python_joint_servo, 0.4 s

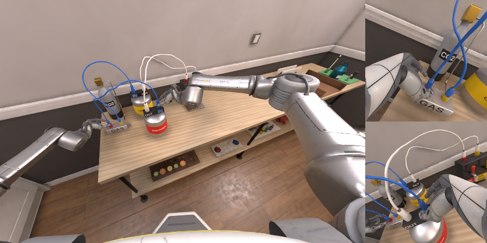R joints 78 41 -78 91 -136 29 -60, 689 96 238, 4 83 -56, 99 -9 -6, 24, tips 14 22 134, 17 79 135, 7 45 78, -11 43 71. L joints 13 62 -21 86 -148 21 -78, 688 462 80, 64 -52 -57, -64 -77 -2, 24, tips 14 -23 134, 17 -79 135, 6 -47 78, -11 -43 71. Torso joints 787. Base. Camera 136 -2 665, 68 -4 -73, -5 -100 0
right.servo_j([1.358, 0.707, -1.354, 1.583, -2.370, 0.505, -1.055])
right.gripper.move(0.024)
right.move_thumb(0.014, 0.022, 0.134)
right.move_index(0.017, 0.079, 0.135)
right.move_middle(0.007, 0.045, 0.078)
right.move_ring(-0.011, 0.043, 0.071)
left.servo_j([0.226, 1.087, -0.367, 1.493, -2.591, 0.369, -1.359])
left.gripper.move(0.024)
left.move_thumb(0.014, -0.023, 0.134)
left.move_index(0.017, -0.079, 0.135)
left.move_middle(0.006, -0.047, 0.078)
left.move_ring(-0.011, -0.043, 0.071)
torso.move(0.787)
base.move(0.000, 0.000, 0.000)

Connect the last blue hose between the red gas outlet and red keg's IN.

right.servo_j([1.349, 0.816, -1.351, 1.681, -2.345, 0.497, -1.066])
right.gripper.move(0.027)
right.move_thumb(0.014, 0.020, 0.134)
right.move_index(0.017, 0.080, 0.135)
right.move_middle(0.007, 0.047, 0.080)
left.servo_j([0.091, 1.179, -0.296, 1.586, -2.563, 0.335, -1.327])
left.gripper.move(0.028)
left.move_thumb(0.014, -0.020, 0.134)
left.move_index(0.017, -0.082, 0.135)
left.move_middle(0.007, -0.047, 0.080)
